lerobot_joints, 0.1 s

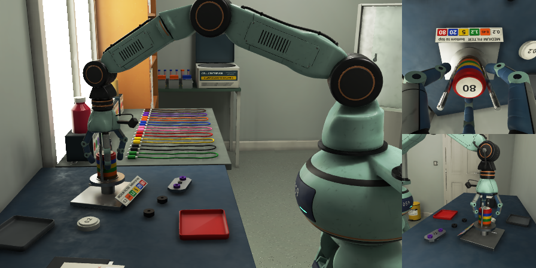R joints 15 57 61 1 58 -59, 627 -175 114, -1 -1 -100, 72 69 -1, 73, tips 0 -46 147, 38 22 147, -38 22 147. Torso joints 319. Base. Camera 416 1029 516, -5 -96 -26, -100 5 0
{"j1.pos": 15.3, "j2.pos": 57.0, "j3.pos": 60.9, "j4.pos": 0.8, "j5.pos": 58.4, "j6.pos": -59.4, "grip.pos": 51, "thumb_x.pos": 0.0, "thumb_y.pos": -46.4, "thumb_z.pos": 146.7, "index_x.pos": 37.6, "index_y.pos": 21.6, "index_z.pos": 146.8, "middle_x.pos": -38.0, "middle_y.pos": 21.6, "middle_z.pos": 146.5, "t1.pos": 319.3, "forward.pos": 0.0, "left.pos": 0.0, "turn_left.pos": 0.0}

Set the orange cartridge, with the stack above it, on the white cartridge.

{"j1.pos": 15.3, "j2.pos": 58.9, "j3.pos": 61.0, "j4.pos": 0.8, "j5.pos": 56.1, "j6.pos": -59.4, "grip.pos": 47, "thumb_x.pos": 0.0, "thumb_y.pos": -42.4, "thumb_z.pos": 146.7, "index_x.pos": 35.6, "index_y.pos": 20.6, "index_z.pos": 146.8, "middle_x.pos": -36.0, "middle_y.pos": 20.6, "middle_z.pos": 146.5, "t1.pos": 319.3, "forward.pos": -0.1, "left.pos": 0.0, "turn_left.pos": 0.0}
